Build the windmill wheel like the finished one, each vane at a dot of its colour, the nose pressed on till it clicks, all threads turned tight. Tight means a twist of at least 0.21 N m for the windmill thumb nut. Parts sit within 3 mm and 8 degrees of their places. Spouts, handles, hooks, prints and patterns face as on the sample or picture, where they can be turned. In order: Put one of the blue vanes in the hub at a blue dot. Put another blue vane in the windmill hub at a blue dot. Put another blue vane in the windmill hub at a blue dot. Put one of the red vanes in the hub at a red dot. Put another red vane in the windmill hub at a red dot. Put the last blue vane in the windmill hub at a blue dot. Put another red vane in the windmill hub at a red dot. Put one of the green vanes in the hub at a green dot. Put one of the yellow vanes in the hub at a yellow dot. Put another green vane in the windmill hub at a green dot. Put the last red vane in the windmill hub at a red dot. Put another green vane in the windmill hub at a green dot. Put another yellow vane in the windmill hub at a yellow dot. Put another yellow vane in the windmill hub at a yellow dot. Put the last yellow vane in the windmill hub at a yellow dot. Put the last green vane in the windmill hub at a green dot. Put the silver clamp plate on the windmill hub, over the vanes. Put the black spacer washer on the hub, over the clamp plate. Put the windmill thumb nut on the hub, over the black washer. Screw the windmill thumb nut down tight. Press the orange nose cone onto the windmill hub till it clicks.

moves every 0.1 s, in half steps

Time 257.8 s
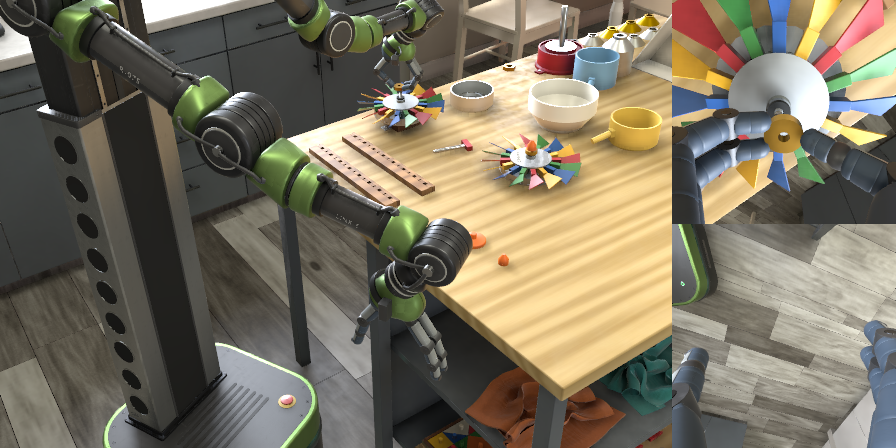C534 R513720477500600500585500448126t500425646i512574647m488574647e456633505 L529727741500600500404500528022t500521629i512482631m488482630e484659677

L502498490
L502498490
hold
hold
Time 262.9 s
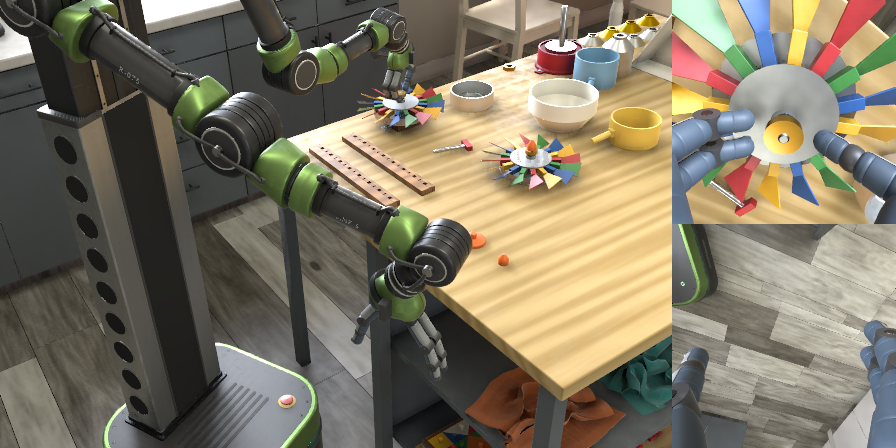C534 R513720477500600500585500448126t500425646i512574647m488574647e456633505 L530731740499600500550500586044t500531629i512470631m488470631e463675661

L498492500
L498484500
L498476500
L498470500
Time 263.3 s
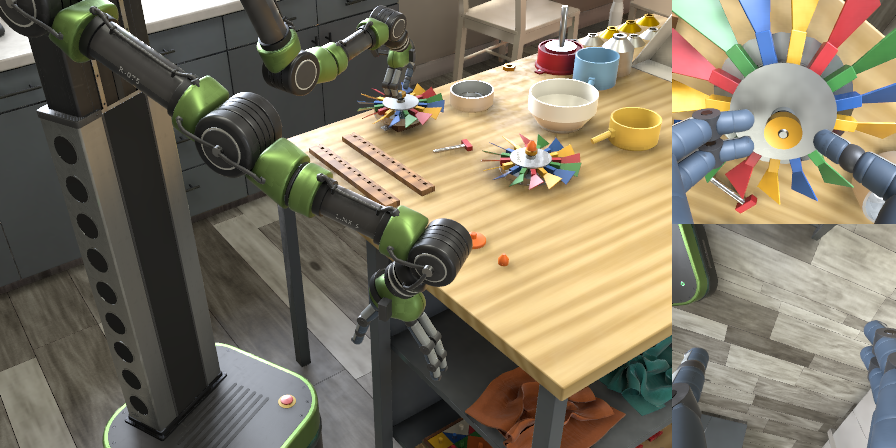C534 R513720477500600500585500448126t500425646i512574647m488574647e456633505 L530729740499600500550500586044t500531629i512470631m488470631e463675661

L498470500
L498478500
hold
hold
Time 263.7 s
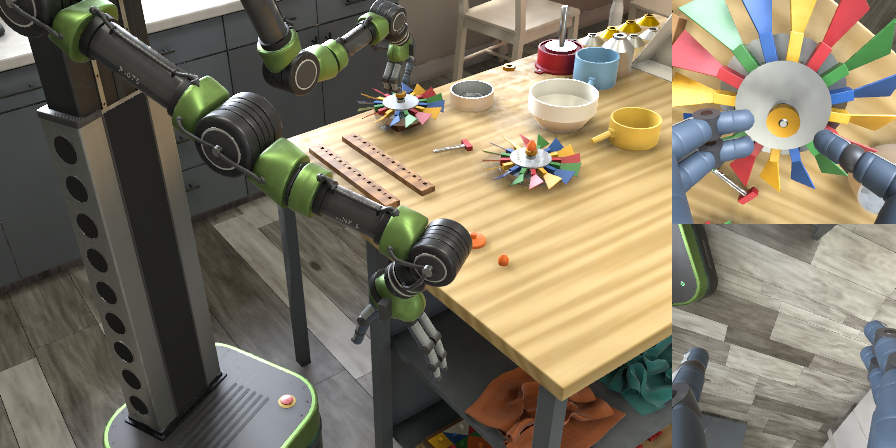C534 R513720477500600500585500448126t500425646i512574647m488574647e456633505 L530726740499600500550500586044t500531629i512470631m488470631e463674661

hold
Lt500500501
Lt500506506i500495505m500495505
Lt500520515i500481514m500481514
Lt500534516i500467516m500466516
Lt500533510i500464509m500464510
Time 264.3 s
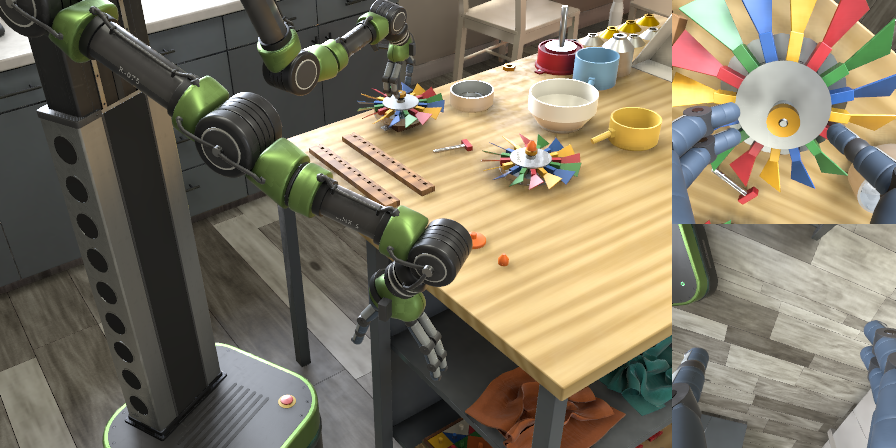C534 R513720477500600500585500448126t500425646i512574647m488574647e456633505 L530726740499600500550500586084t500551644i512450645m488450644e463674661

hold
Lt500512499i500489499m500490499
hold
hold
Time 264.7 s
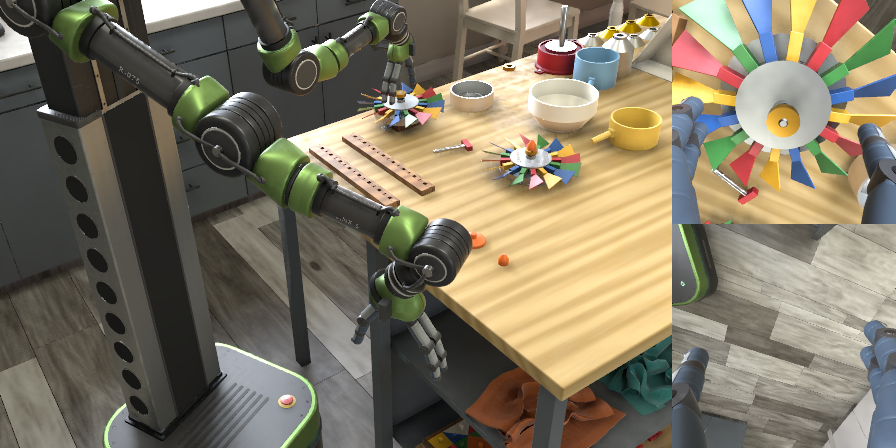C534 R513720477500600500585500448126t500425646i512574647m488574647e456633505 L530726740499600500550500586126t500575646i512426646m488427647e463674661

L495498495t500496500i500505500m500504500
L494498491498496500500t500488500i500512500m500512500
L487498479496492501500i500512500m500512500
L485496471493488503500t500490500i500511500m500511500
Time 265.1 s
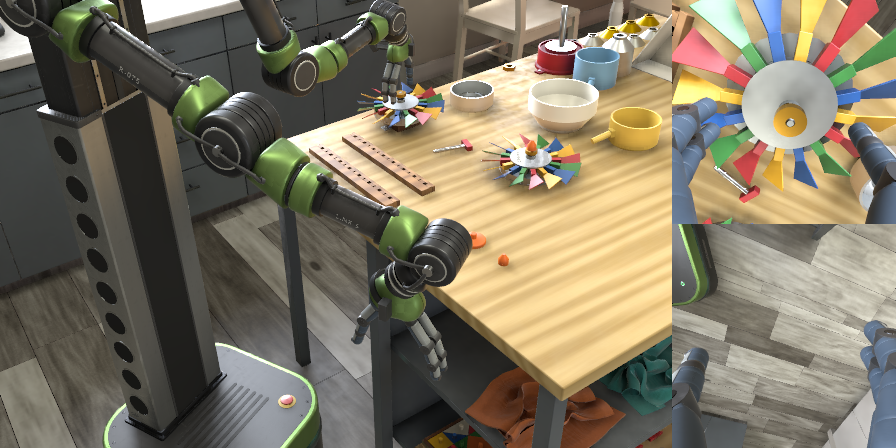C534 R513720477500600500585500448126t500425646i512574647m488574647e456633505 L529726738499600498548502588108t500564646i512438647m488439647e463675660

L481498468493488503500t500496501i500503501m500503501
L483498471493490503500t500479502i500516502m500515502
L487502479496494501500t500497499i500503499m500503499
L492506488t500500499i500501499
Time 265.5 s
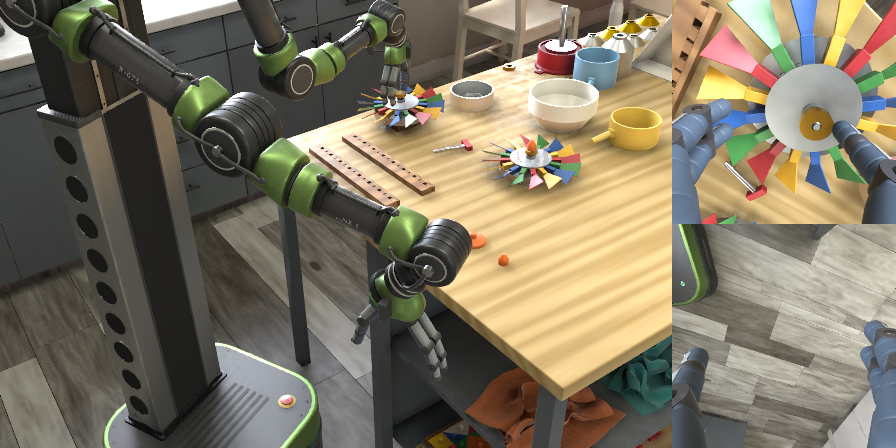C534 R513720477500600500585500448126t500425646i512574647m488574647e456633505 L527726733498600495543505590088t500553647i512448647m488448648e461676658

L496510497t500492499i500506499m500506499
L498510500t500502499i500498499m500497499
Lm500497500
L496504497t500506499
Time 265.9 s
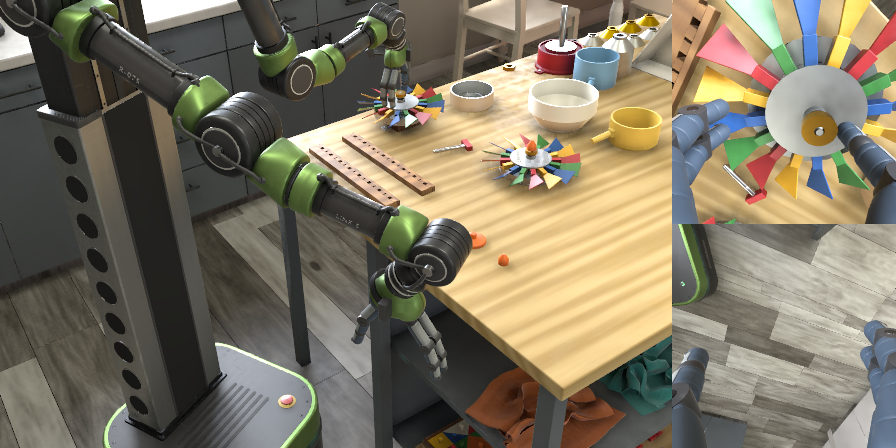C534 R513720477500600500585500448126t500425646i512574647m488574647e456633505 L527728733498600495543506590093t500555646i512446646m488445647e461676658

Li500497500
Lt500501500
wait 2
L495498493
L495498485
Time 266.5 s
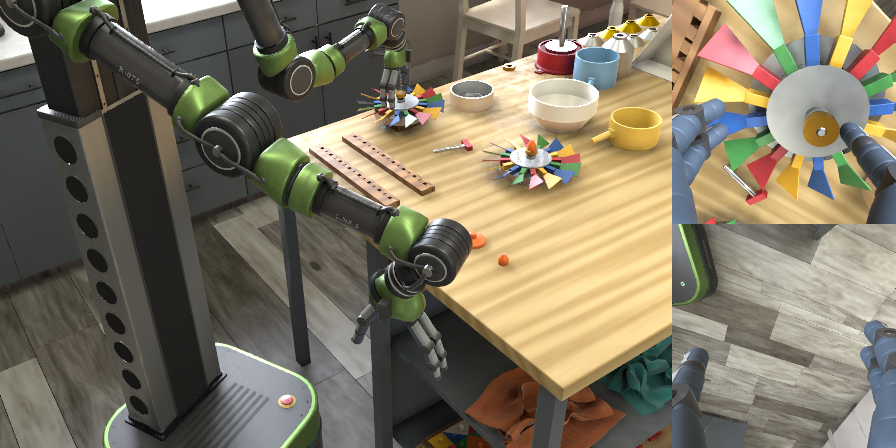C534 R513720477500600500585500448126t500425646i512574647m488574647e456633505 L526728732498600495543506590096t500557645i512444646m488445647e461676657

L503498472
L515498462
L508500455
L492500454t500495501
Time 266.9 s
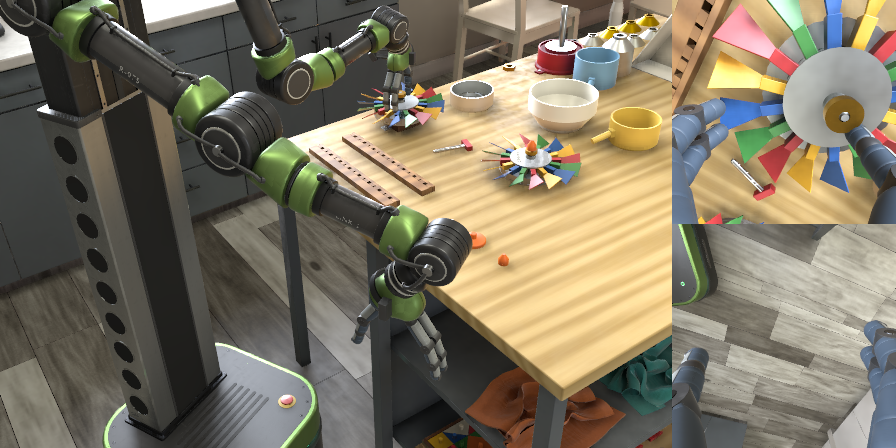C534 R513720477500600500585500448126t500425646i512574647m488574647e456633505 L529728727498600495543505590101t500562645i512444646m488445647e460677655

L466500465t500494501
L448500483t500492501
L440500508t500491501
L443500533500494502500
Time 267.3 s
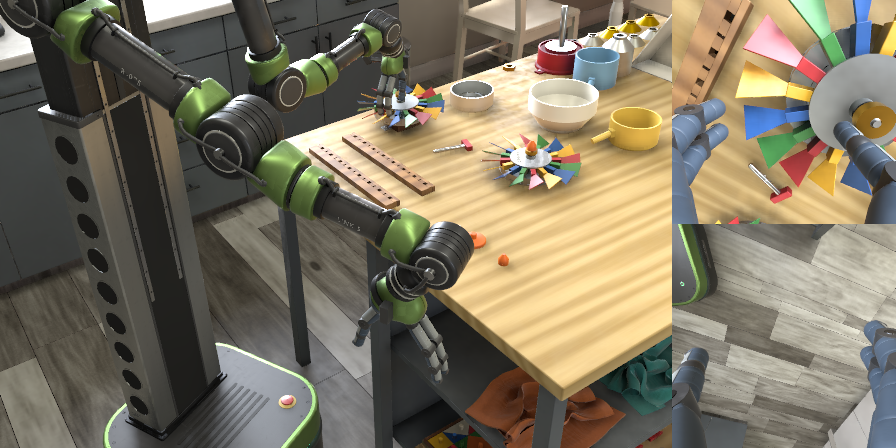C534 R514720476500600500585501448126t500425646i512574647m488574647e456633504 L523728723498600495545505589088t500550646i512444646m488445647e455679650

L465502549
L499500553t500506500
L530502538t500508500
L547500519t500510500
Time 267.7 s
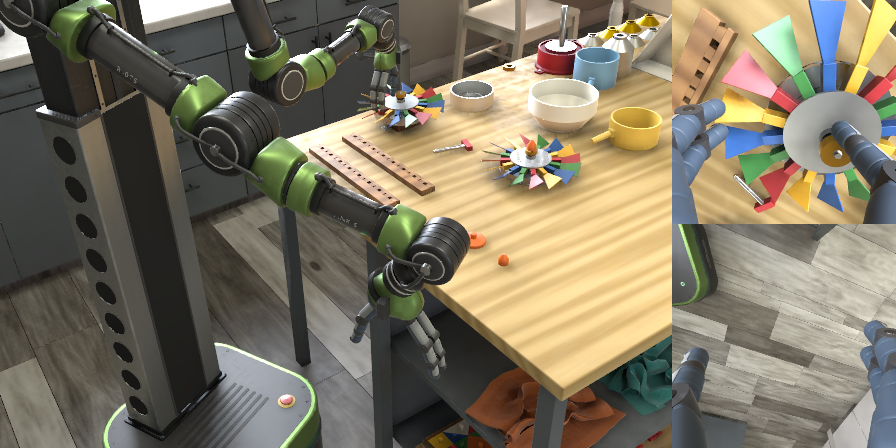C534 R513719478500600500586500448126t500425646i512574647m488574647e456633505 L521728732497600495542506591091t500552646i512444646m488445647e456678654

L553500489t500510499
L544498467t500505499
L519498453
L492496454t500498500
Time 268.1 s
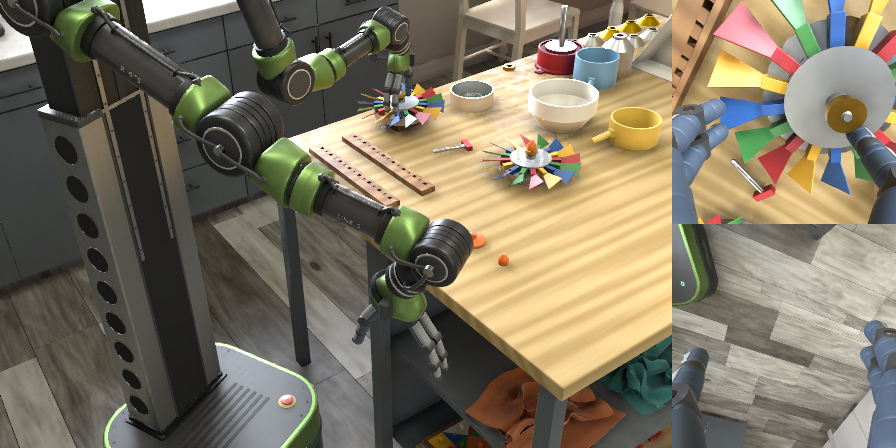C534 R514720477499600500585500448126t500425646i512574647m488574647e456633505 L529728726497600495542505590102t500563645i512444646m488445647e460677654

L465498467t500496500
L450500487t500494501
L443500512t500492502
L443500535t500495501
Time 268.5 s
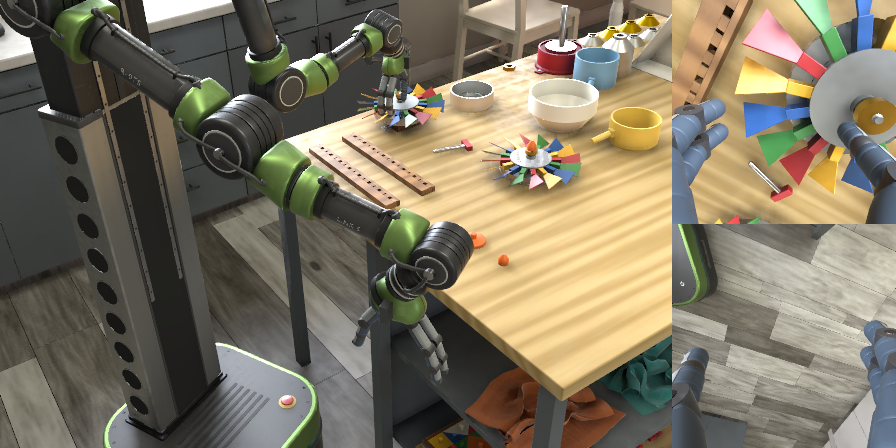C534 R514720476499600500585501448126t500425646i512574647m488574647e456633504 L524728722498600495546505589090t500551646i512444646m488445647e455678650

L460502552t500499500
L494502556t500507499
L529502542t500509499
L549500519t500511499
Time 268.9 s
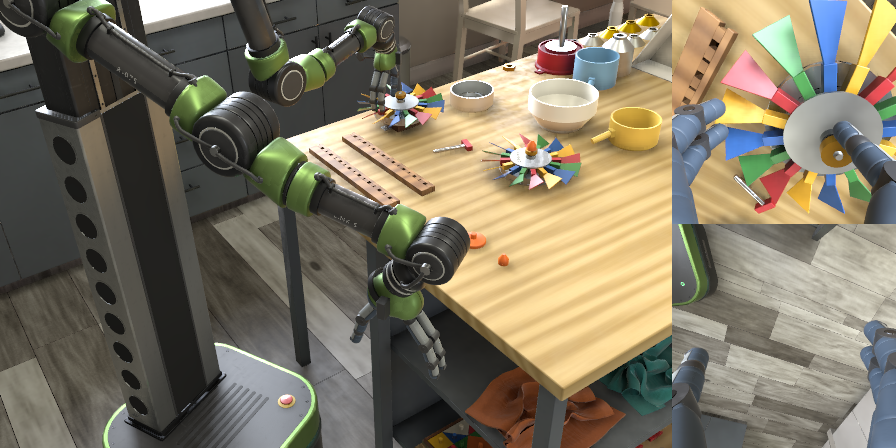C534 R513719478500600500586500448126t500425646i512574647m488574647e456633505 L521728731498600495542506591092t500554646i512444646m488445647e456678654

L552500491t500509499
L544498467t500504499
L518496454
L494496454t500497500
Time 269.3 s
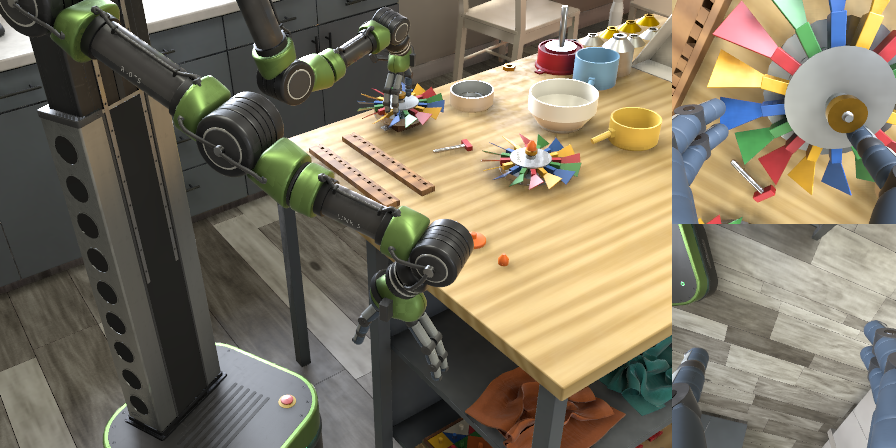C534 R514720477499600500585501448126t500425646i512574647m488574647e456633505 L529728726497600495542505590102t500563644i512444646m488445647e460677654

L485498469t500496501
Lt500494502
Lt500492502
Lt500493501
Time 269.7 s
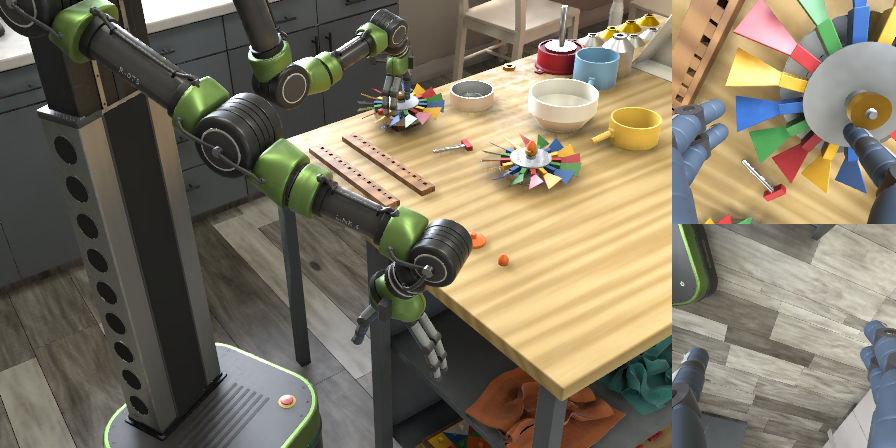C534 R513720477500600500585500448126t500425646i512574647m488574647e456633505 L528728723498600495543505590098t500559645i512444646m488445647e458678652

Lt500494501
L491498503
L477498502
L461498501
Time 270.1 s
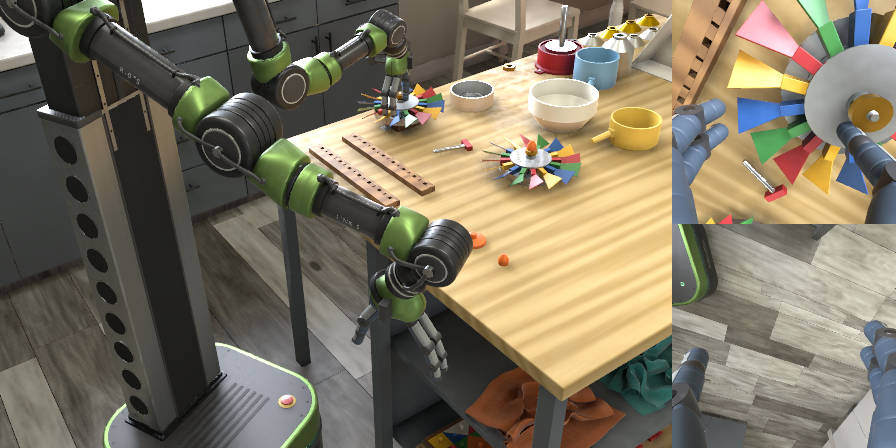C534 R513720477500600500585500448126t500425646i512574647m488574647e456633505 L527728723498600495544505590092t500554646i512444646m488445647e457678651

L449498515
L448500531t500503499
L469500547t500506499
L497500552t500509499
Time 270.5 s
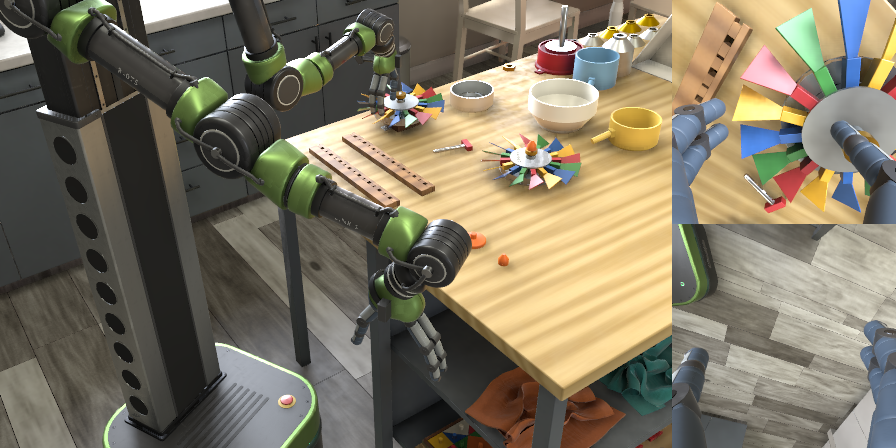C534 R513720477500600500585500448126t500425646i512574647m488574647e456633505 L519728727498600495543506590088t500549646i512444646m488445647e454679651

L525500541t500510499
L546498524t500511498
L553498497t500510498
L550498472t500505499
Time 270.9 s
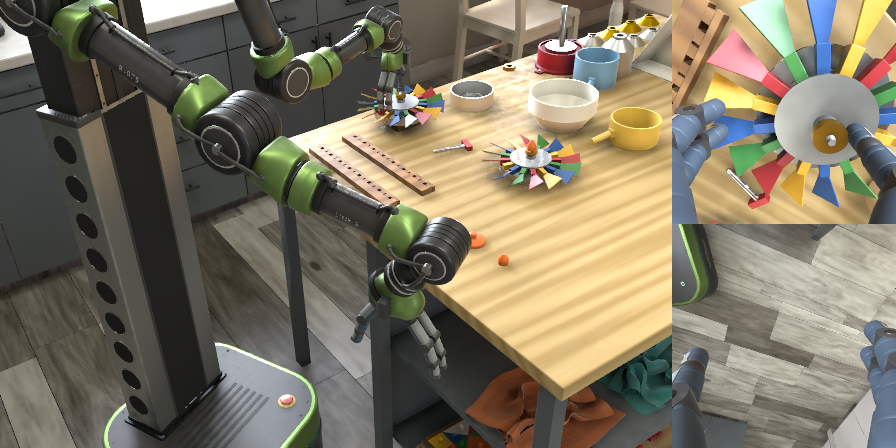C534 R513720478500600500585500448126t500425646i512574647m488574647e456633505 L526729731497600495542506591101t500562644i512444646m488445647e459677656

L524498458
L496496455t500498501
L469496466t500496501
L453498481t500494501
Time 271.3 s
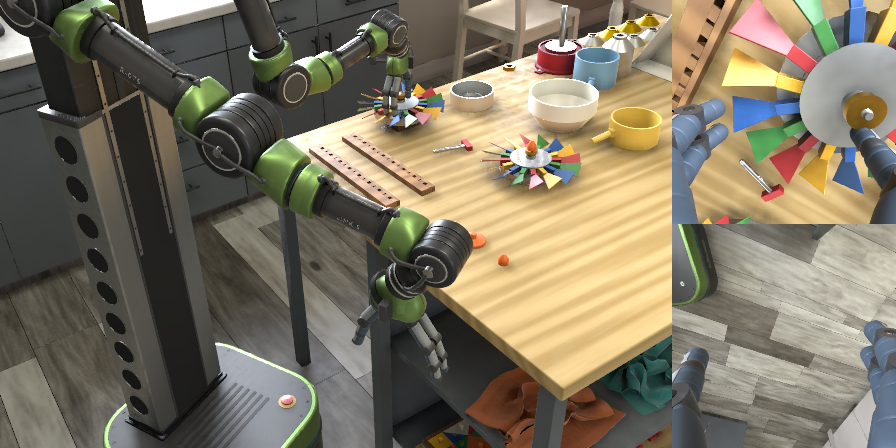C534 R513720477500600500585500448126t500425646i512574647m488574647e456633504 L527729723498600495544505590104t500565644i512444646m488445647e458678652

L444500506t500491502
L442500530t500492501
L454502551t500495501
L486502558t500505500
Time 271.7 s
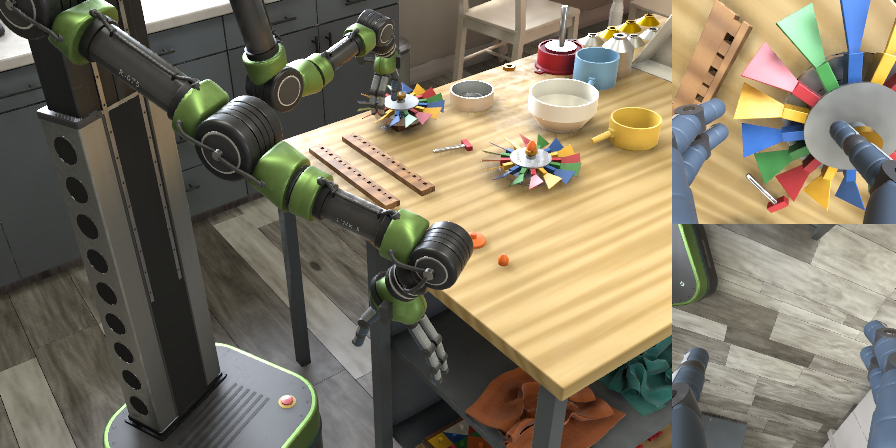C534 R513720476500600500585500448126t500425646i512574647m488574647e456633505 L519729726498600495544505590087t500548646i512444646m488445647e454679650

L522502547t500508499
L546500526t500510499
L553500497t500509499
L550498472t500506499
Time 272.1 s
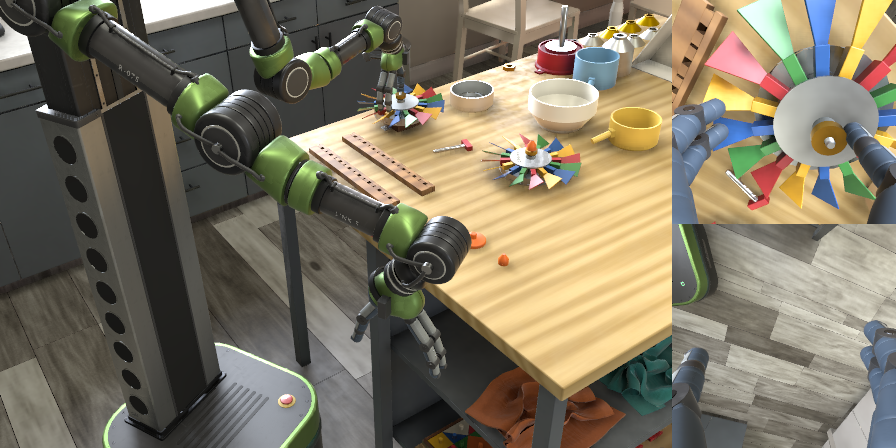C534 R513720478500600500585500448126t500425646i512574647m488574647e456632505 L526729731497600495542506591100t500561645i512444646m488445647e459677656

L530496469
L512496480t500498500
Lt500497501
Lt500496501
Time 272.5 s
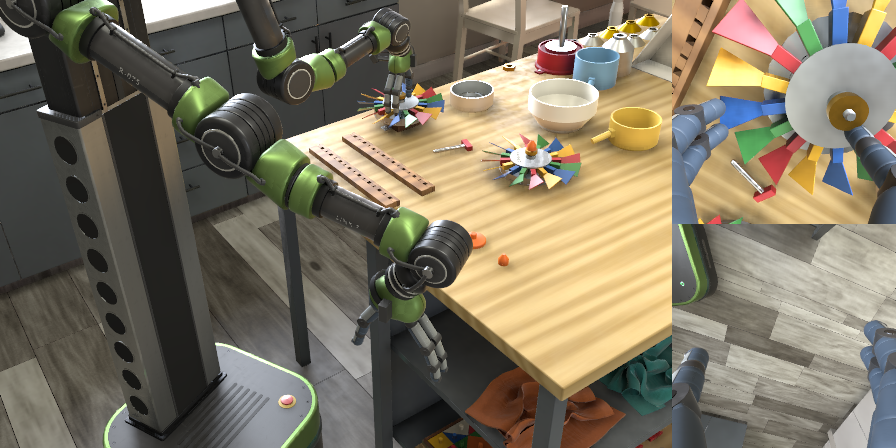C534 R513720477500600500585500448126t500425646i512574647m488574647e456633504 L529729727498600495542505590100t500561645i512444646m488445647e460677655

Lt500496501
Lt500498500i500503500m500502500
L502498500i500511500m500511500
L506496501i500512500m500512500
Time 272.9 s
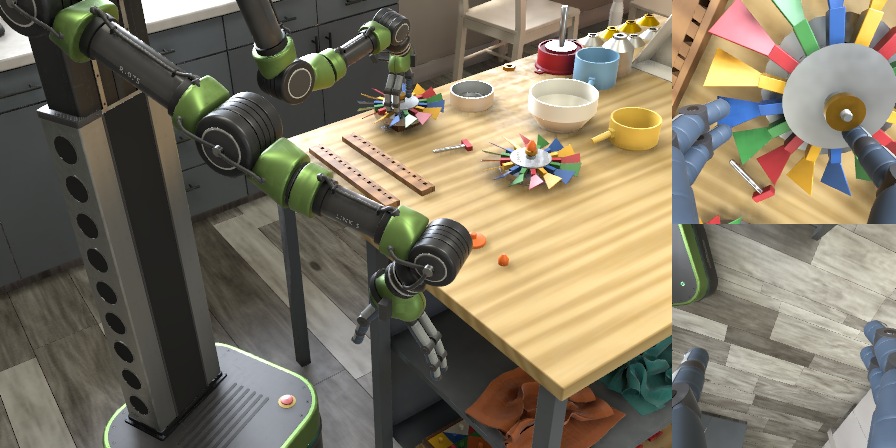C534 R513720477500600500585500448126t500425646i512574647m488574647e456633505 L529729727498600495543506590092t500559645i512450646m488450647e460677655

L510486502i500512500m500512500
L510476502i500512500m500512500
L506474501500498500500t500501500i500512500m500512500
L502480502500494500500i500512500m500512500
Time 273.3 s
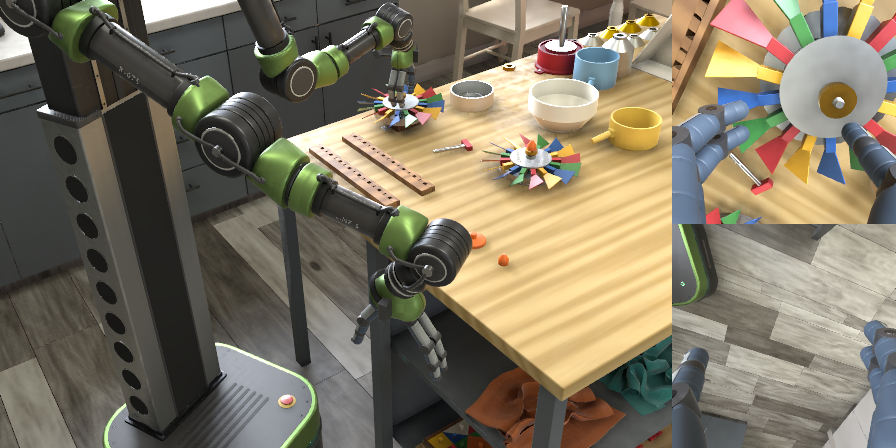C534 R513720477500600500585500448126t500425646i512574647m488574647e456633505 L531726728498600495542506591077t500559645i512464647m488465647e462676656

L499486506500482500500i500512500m500512500
L496488509500468500500t500487501i500505499m500505499
L495492515500450500500t500497500i500501500m500502500
L494494521500436500500t500491500i500503500m500502500
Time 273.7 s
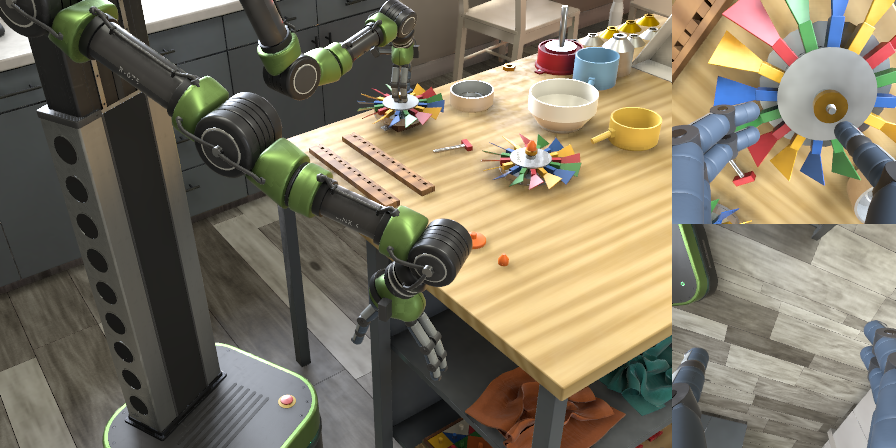C534 R513720477500600500585500448126t500425646i512574647m488574647e456633505 L531724730499600494522506597064t500553646i512471646m488472646e464675657

L493496525500426500500t500489500
L493498525500422500500t500488500
L493498525500422500500t500488500
L493498525500422500500t500488500m500501500
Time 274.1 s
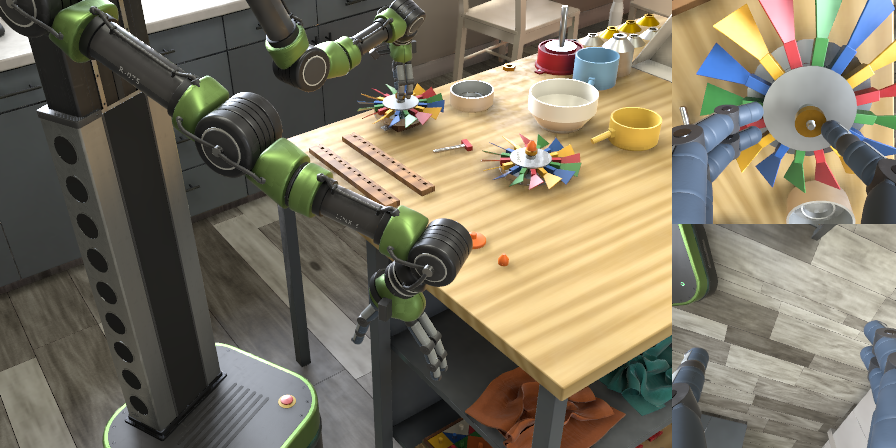C534 R513720477500600500585500448126t500425646i512574647m488574647e456633505 L530724734502600494476506597048t500539646i512475646m488474647e469673662

L493496525500422500500t500488500
L493498525500420500500t500494499i500504499m500505499
L494498523500422500500t500479493i500517495m500518495
L495498519500422500500t500496500i500499500m500499500
